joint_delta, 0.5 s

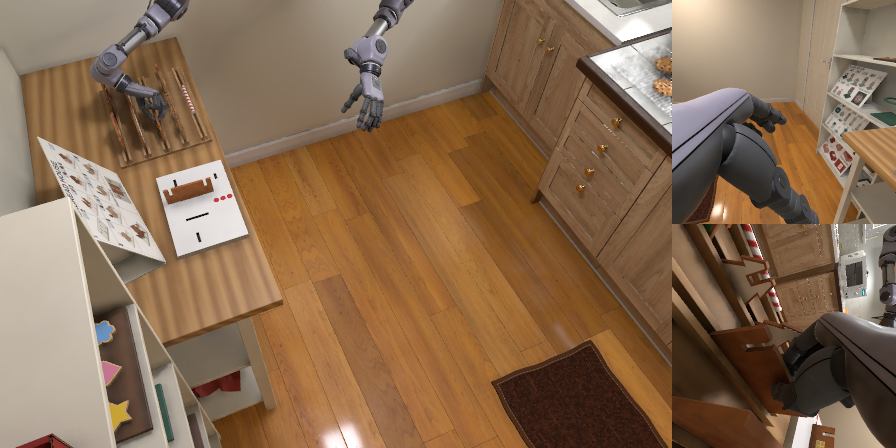R joints 6 38 78 86 -100 -153, 387 -391 75, 40 42 -81, -73 68 -1, 2, tips 15 40 123, 21 57 124, 5 57 124, -12 41 59, -27 38 54. L joints -52 8 138 -35 -28 90, 297 300 244, 63 -29 -72, -63 -74 -25, 96, tips 15 12 123, 26 -105 124, 5 -106 125, -16 -106 122, -40 -102 103. Torso joints 713. Base. Camera 1469 731 1425, -54 -23 -81, -38 93 -1

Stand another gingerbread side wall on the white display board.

R470545585558530579498t501512496i500495498m500493497r500501498l500501498 B500500500
